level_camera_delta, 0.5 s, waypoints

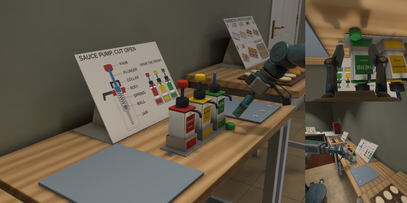R 288 352 1039, -49 84 23, -45 -2 -89, 50. Base. Camera 425, 0 29 96, 100 1 0

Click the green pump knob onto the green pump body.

R477550511502496500500 B500500500
